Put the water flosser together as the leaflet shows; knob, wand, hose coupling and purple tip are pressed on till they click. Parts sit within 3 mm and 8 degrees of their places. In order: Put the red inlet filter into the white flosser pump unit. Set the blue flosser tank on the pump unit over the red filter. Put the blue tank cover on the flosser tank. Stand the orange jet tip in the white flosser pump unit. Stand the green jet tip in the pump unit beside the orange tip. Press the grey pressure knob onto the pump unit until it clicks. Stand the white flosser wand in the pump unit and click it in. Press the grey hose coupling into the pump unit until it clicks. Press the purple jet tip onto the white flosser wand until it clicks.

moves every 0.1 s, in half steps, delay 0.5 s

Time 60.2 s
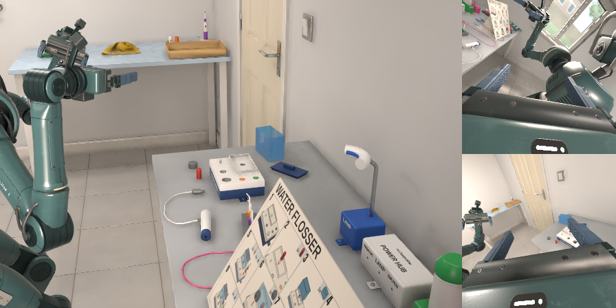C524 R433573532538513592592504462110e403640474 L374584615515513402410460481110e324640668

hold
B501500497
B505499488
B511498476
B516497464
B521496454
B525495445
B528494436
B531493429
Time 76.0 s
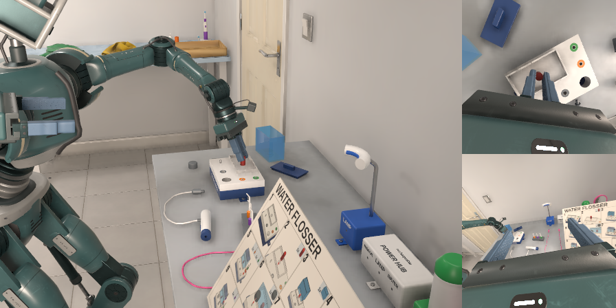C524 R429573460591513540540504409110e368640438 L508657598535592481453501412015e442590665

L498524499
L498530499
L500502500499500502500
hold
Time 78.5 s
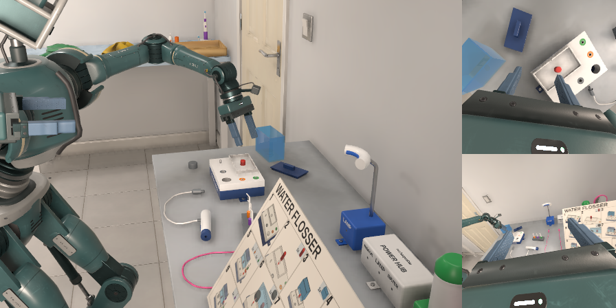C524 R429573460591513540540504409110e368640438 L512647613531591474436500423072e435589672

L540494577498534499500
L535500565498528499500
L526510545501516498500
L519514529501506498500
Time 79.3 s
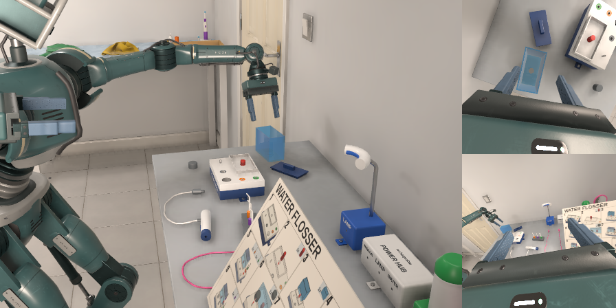C524 R430573460591513540540504408110e368640438 L527641645516590458407499462075e443593664

L506542487
L508556481498500499500
L508554481
L507544485
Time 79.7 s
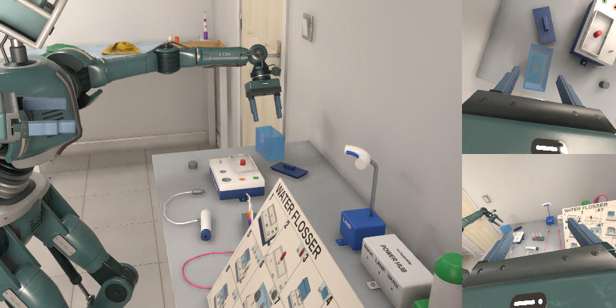C524 R430573460591513540540504408110e368640438 L529643647516589458407500464075e446595660

L505530489
L502516494
hold
hold
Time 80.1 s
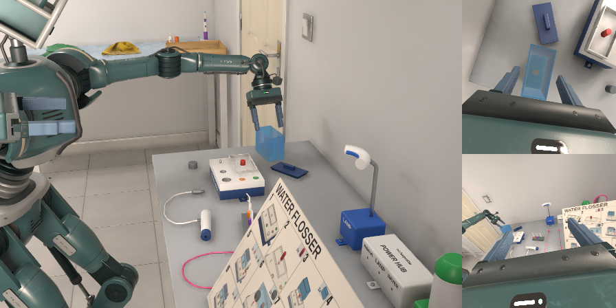C524 R430573460591513540540504408110e368640438 L530651644516589458407500463075e447598659

L500500500501500498497
hold
L499498502500500500497
L500498500500500500497
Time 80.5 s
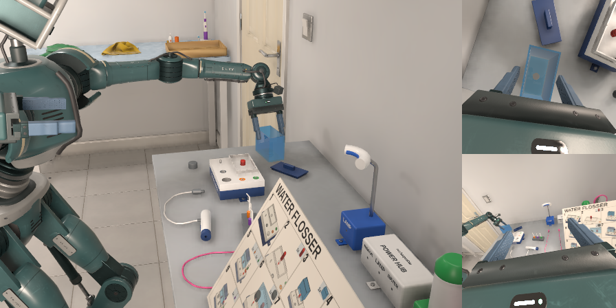C524 R430573460591513540540504408110e368640438 L531657642516589458407500463075e448601657

hold
L500500500500500500497
hold
L500502500500500500497
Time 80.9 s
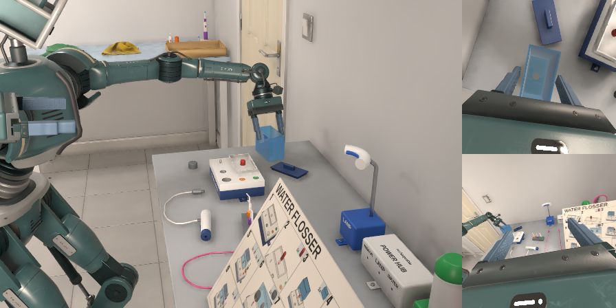C524 R429573460591513540540504408110e368640438 L531657642517589458407501463071e447601658

hold
L500500500500500500497
hold
L500500500500500500497
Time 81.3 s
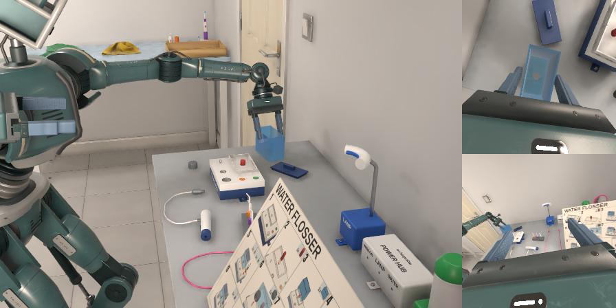C524 R430573460591513540540504408110e368640438 L531657643517589458407500463066e447601658

hold
L500500500500500500497
hold
L500500500500500500497
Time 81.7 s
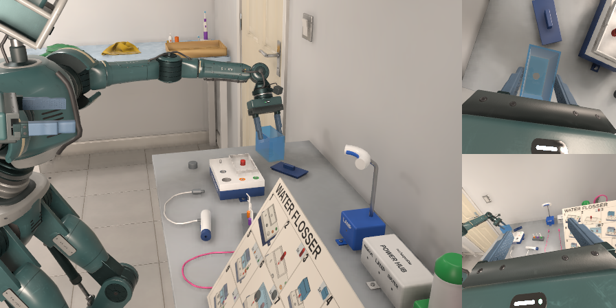C524 R430573460591513540540504408110e368640438 L531657643517589458407501463060e447601658

L500496500
L500480500
L499460496
Re500498500 L490442478500502500500e488464517
L479436458500506500500e479458527
L467440438498508499500
L459452423500508500500
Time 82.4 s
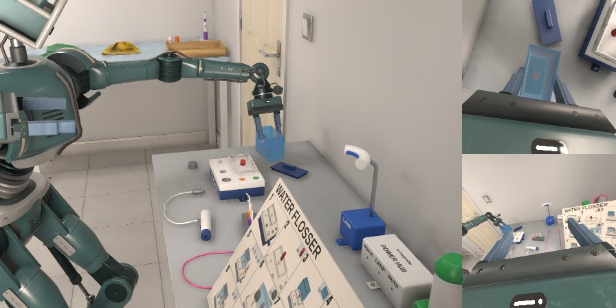C524 R430573460591513540540504408110e368640438 L531657643517589458407500463056e447601658

L456462416500508500500
L454468411500510500500
L454476409498510499500
L452482408498510499500
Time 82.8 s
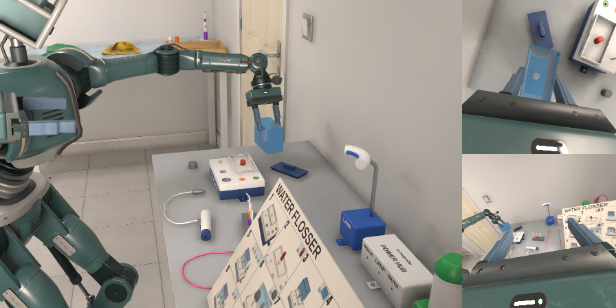C524 R430573460591513540540504409110e368640438 L529646638516589458406501465056e445595661

L454492411499510502500
L456498416500510500500e507486490
L468510438
L480516463
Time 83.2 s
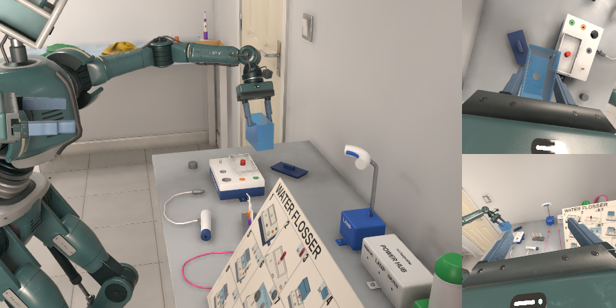C524 R430573460591513540540504409110e368640438 L519637618514589457404501472056e440590667

L491514483498502501500
hold
hold
hold
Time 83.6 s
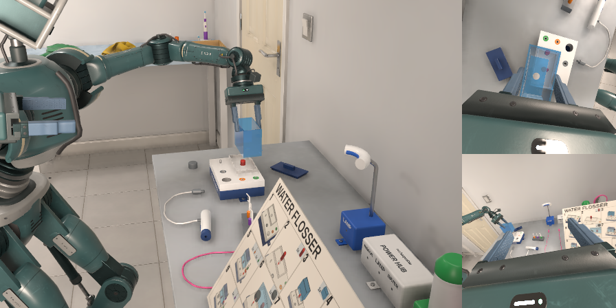C524 R430573460591513540540504408110e368640438 L510636602511589456402501478056e441588666

L500500500
L500504500
L500510500502500501500
L499512502
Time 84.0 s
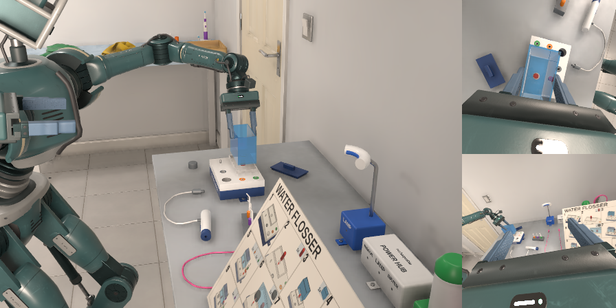C524 R430573460591513540540504408110e368640438 L508638597510589455402501479056e441588665

L499512502
L499510502
L498510499
L498510499
L500512500
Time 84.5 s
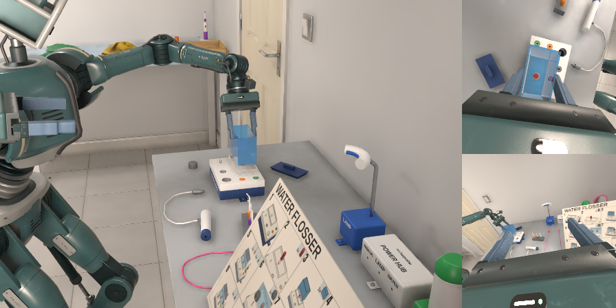C524 R430573460591513540540504408110e368640438 L508639597510589456402501479056e441589665

L500512500
L500512500
L500510500
L500510500
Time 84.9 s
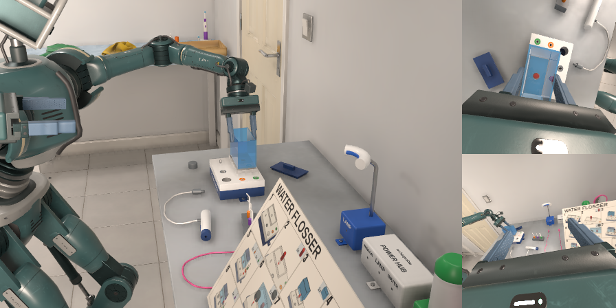C524 R430573460591513540540504408110e368640438 L507641597510589456402501479056e442590665

L500514500
L500500500
hold
hold
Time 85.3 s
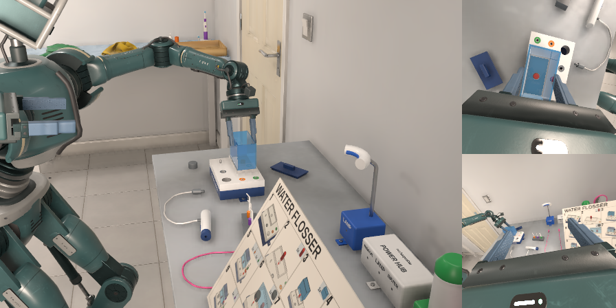C524 R430573460591513540540504408110e368640438 L507644597510589456402501479056e442591665

hold
hold
hold
L500500500500500500509
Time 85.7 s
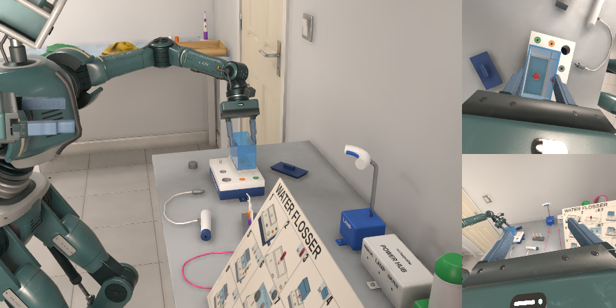C524 R429573460591513540540504408110e368640438 L507644597510589456402501479056e442591665

hold
hold
hold
L499498502
L500480506
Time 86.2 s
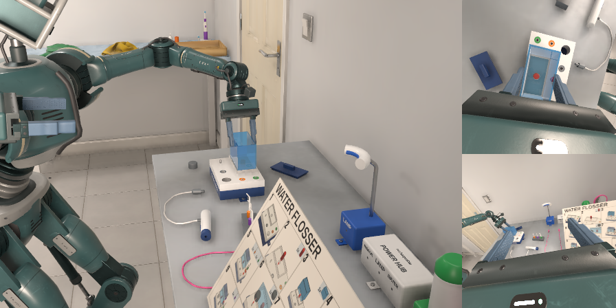C524 R430573460591513540540504408110e368640438 L507644597510589456402501479056e442591665

L498460512500500500497
L502440520500496500500
L508432528500492500497
L533440535500482500500
L559462539500474500497
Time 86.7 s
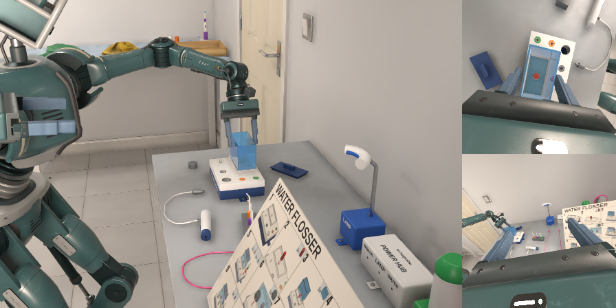C524 R430573460591513540540504408110e368640438 L507644597510589456402501479065e442591665

L580502539502466501500
L589538537500462500497
L584568532500460500500
L578584526500460500497
